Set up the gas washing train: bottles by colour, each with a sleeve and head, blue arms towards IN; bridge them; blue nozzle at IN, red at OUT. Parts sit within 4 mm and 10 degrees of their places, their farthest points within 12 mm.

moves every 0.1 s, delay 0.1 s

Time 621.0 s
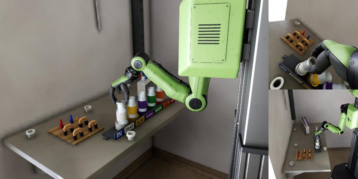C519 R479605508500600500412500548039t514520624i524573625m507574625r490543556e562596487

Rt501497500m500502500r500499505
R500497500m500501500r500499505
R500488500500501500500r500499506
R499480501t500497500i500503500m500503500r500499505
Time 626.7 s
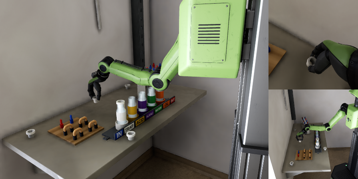C519 R444615555499600500432499573032t514523624i524570625m506571625r490543556e529581511

R541479475500505500500
R542478475500505500500
R542478475499506499500
R541479475499506499500
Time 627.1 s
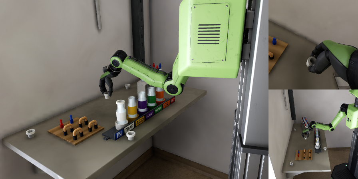C519 R462606546499600501438499578032t514523624i524570625m506571625r490543556e544586511

R541481474500504499500
R540484472500503500500
R538488471
R534492472499499499500t503521495
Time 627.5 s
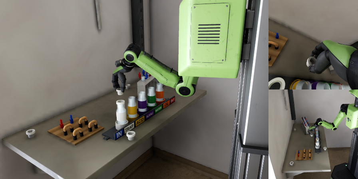C519 R480598535500600500443499582032t514523624i524570625m506571625r490543556e558588511

R525496477500497499500
R516499483500497499500
R508501491
hold
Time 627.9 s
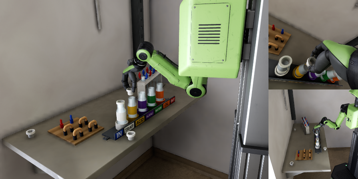C519 R492596526500600500441500581032t515523624i524570625m506571625r490543556e568589509

hold
hold
R499500499500500500500
R500501499t503525493i498487497m500489497
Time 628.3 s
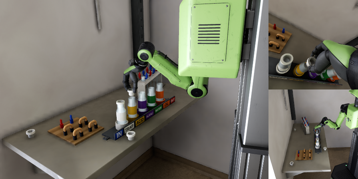C519 R492596525500600500440500580032t515523624i524570625m506571625r490543556e568589508

R500506500t503527492i498486497m500488496
R500512500499499500500t503527491m500487496
R499513500i498486496
R499512499500498501500
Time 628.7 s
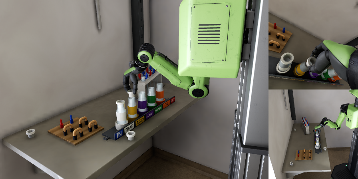C519 R492599525500600499440501580032t515524624i524570625m506571625r490543556e570590508

R500511499
R500511500500498500500
R500512500
R500512500500498500500
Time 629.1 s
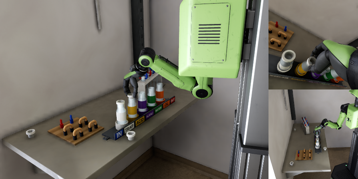C519 R492604525500600499438500578032t515524624i524570625m506571625r490543556e574590506

hold
hold
hold
R500503500499501499500t502520494i498489497m500490497
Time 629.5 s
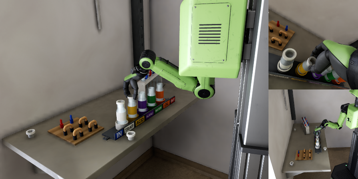C519 R492605525499600500437499577032t515523624i524570625m506571625r490543556e575590506

R500500500t501507498i499497499m500497499
R500500500t500499500i500501500m500501500
Rt500499500i500502500m500502500
Rt500498500i500503500m500503500
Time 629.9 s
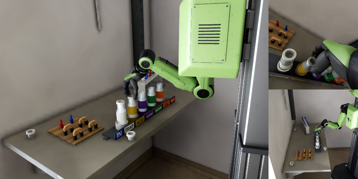C519 R492605525500600499437500578034t515522624i524571625m506572625r490543556e574590506

Rt500497500i500504500m500504500
Rt500495500i500505500m500505500r500498504
R500498500m500502500r500499505
R500489500500501500500m500501500r500499505
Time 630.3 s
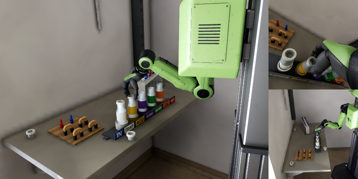C519 R492605525500600499437501578042t515518624i524575625m506576625r490542557e574590506

R500479500501502500500t500496500i500504500m500503500r500499506
R500476500501503500500r500499505
R500479500500503499500
R500487500
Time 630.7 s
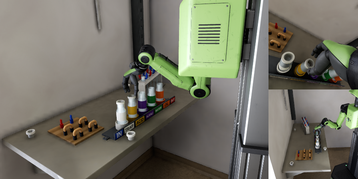C519 R492598525500600500439500579051t514514624i524580625m506580625r490540564e570590508

R500495500500501500500
R500499500
hold
hold
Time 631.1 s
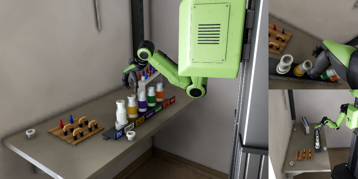C519 R492595525500600500441500581052t514513624i524580625m506580625r490540566e567589509

B500500505
B500500514
B500500525
B500500535
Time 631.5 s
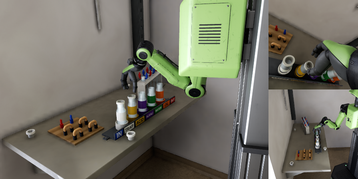C519 R489595523500600500438500579052t514513624i524580625m506580625r490540566e564589509

R499500499 B500500545
B500500554
B500500561
R499500500 B500500567
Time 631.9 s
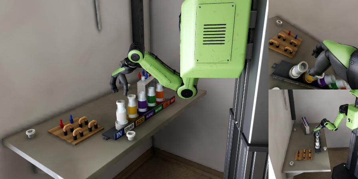C519 R476595510500600500427500568052t514513624i524580625m506580625r490540566e552589507

B500500573
B500500577
R500500499 B500500581
B500500583
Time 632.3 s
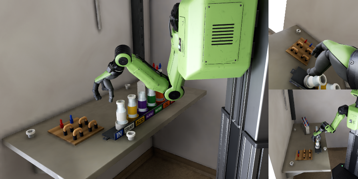C519 R461595491500600500415500553052t514513624i524580625m506580625r490540566e539589504

B500500584
B500500583
B500500581
B500500578
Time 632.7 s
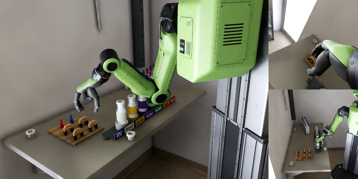C519 R448595460500600500404500528052t514513624i524580625m506580625r490540566e518590492

B500500573
B500500567
B500500561
B500500553
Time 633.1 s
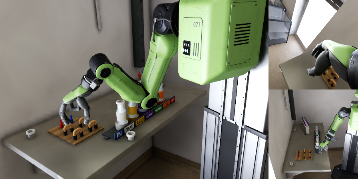C519 R444595439500600500401500511052t514513624i524580625m506580625r490540566e508590484

B500500544
B500500535
B500500525
R500500501 B500500515
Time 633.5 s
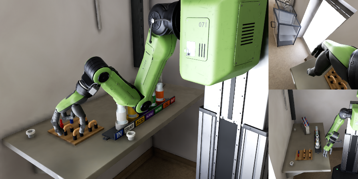C519 R444595423500600500400500498052t514513624i524580625m506580625r490540566e501590474

hold
hold
hold
hold
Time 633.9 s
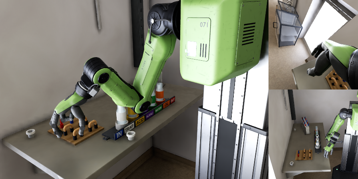C519 R444595422500600500400500497052t514513624i524580625m506580625r490540566e500589474

R492502506500505500500
R483505513500511500500
R477506518500515500500
R475507519500517500500
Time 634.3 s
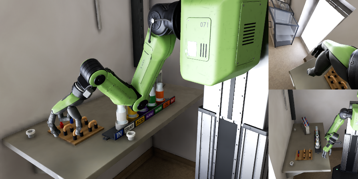C519 R438597426500600500401500510052t514513624i524580625m506580625r490540566e496587477

R474507520500518500500
R473507521500519500500
R473506522500519500500
R473507522500518500500
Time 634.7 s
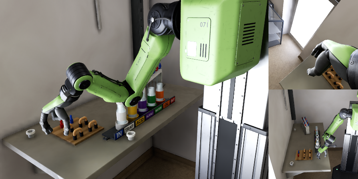C519 R427600434501600500407501536052t514513624i524580625m506580625r490540566e489583479

R472507522500518501500
R471507522500518500500
R470507523500518500500
R469508525500518500500
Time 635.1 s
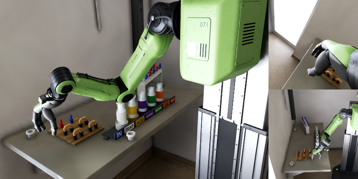C519 R414603443501600500420501560052t514513624i524580625m506580625r490540566e483579479

R466509528501517501500
R463510530500517501500
R462511532500515500500
R462511534500513500500
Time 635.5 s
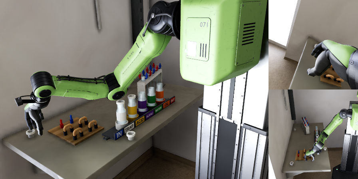C519 R399608454501600500437500577052t514513624i524580625m506580625r490540566e474574476

R466512537500513501500
R471514541500513501500
R475516544500512501500
R478517545500510500500
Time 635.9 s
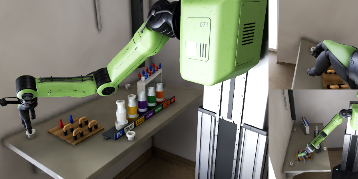C519 R386613468500600500451500587052t514513624i524580625m506580625r490540566e469570475

R480517546501506500500
R482517546501502501500
R483517543500498501500
R485515539500495501500
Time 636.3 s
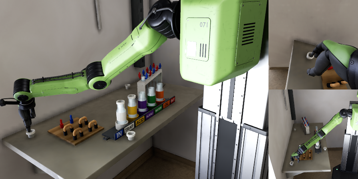C519 R376621489501600500457501590052t514513624i524580625m506580625r490540566e461561474

R488511530500493501500
R492508521501493501500
R496504511501495501500
R499501504
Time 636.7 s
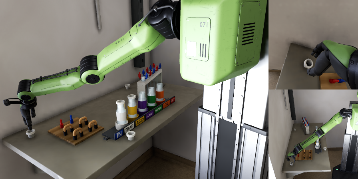C519 R373625498500600500450500587052t514513624i524580625m506580625r490540566e457557473

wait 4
R500500499
hold
hold
R499507499500496499500t501504500i500499500m500499500
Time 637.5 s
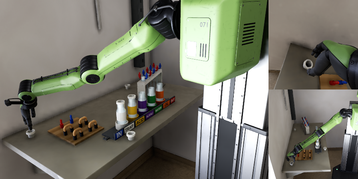C519 R372625498500600500449500586052t514513624i524580625m506580625r490540566e457556473

R499514500500493499500t501508500i500496500m500497500r500500499
R500517500500492500500t501503500i500499500m500499500r500500501
R500514500500493500500t500505500i500497500m500497500r500500499
R500512500500493500500t500497500i500500501m500500501r500500501
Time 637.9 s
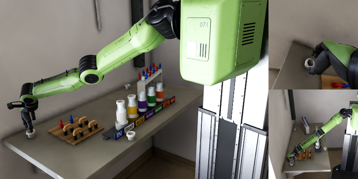C519 R372630498501600500443500582045t515518624i524578625m506578625r490540565e456556471

R500509500500494500500
R500506500i500501500m500501500
hold
hold
